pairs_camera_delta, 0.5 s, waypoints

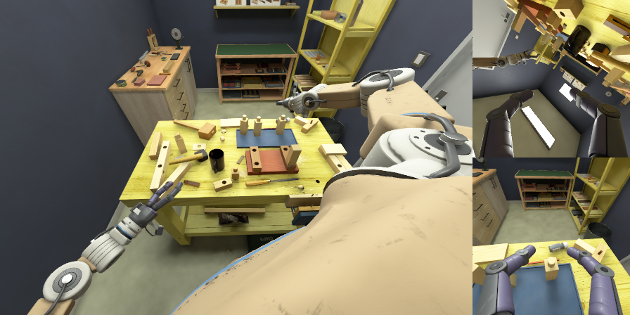R 272 -286 839, 8 -31 95, 100 7 -6, 52, tips 0 -34 146, 0 34 146. L -212 95 536, 53 -63 57, -69 7 72, 60, tips 0 38 146, 0 -38 146. Base. Head -40 48. Camera 1563, 0 -67 -74

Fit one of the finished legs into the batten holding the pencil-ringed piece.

R: position x=+0 y=+33 z=+36 grip=+1 index index_x=+0 index_y=+0 index_z=+0 | L: position x=+0 y=+0 z=+0 rotation rx=+0.0 ry=+0.0 rz=+0.0 grip=+1 thumb thumb_x=+0 thumb_y=+0 thumb_z=+0 index index_x=+0 index_y=+0 index_z=+0 | base forward=+0 left=+0 turn_left=+0.0
